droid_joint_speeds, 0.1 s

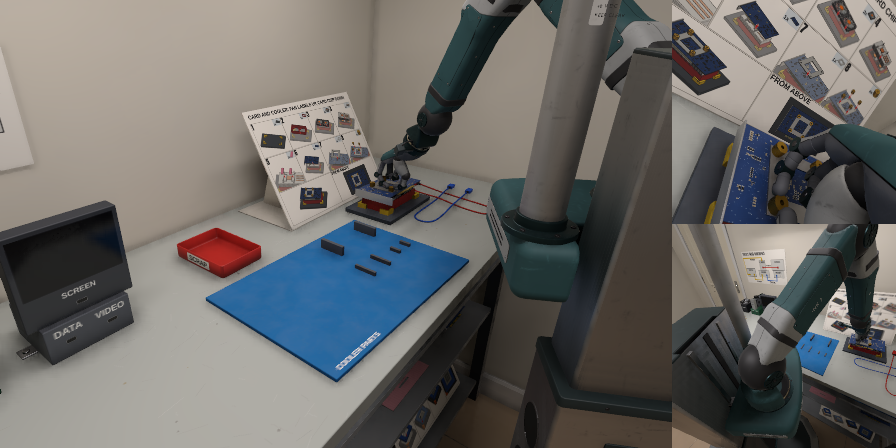R joints -39 43 110 -10 0, 494 371 67, 1 0 -100, 78 63 1, 0, tips 10 36 107, 25 55 108, 7 44 70. Torso joints 715. Base. Camera -591 344 478, 89 14 -43, 16 -99 2

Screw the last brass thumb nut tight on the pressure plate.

[0.00, 0.00, 0.00, 0.00, 0.00, 1.00, 0.009, -0.004, -0.005, -0.009, 0.002, 0.000, 0.000, 0.000, 0.000, 0.000, 0.000, 0.000, 0.00]
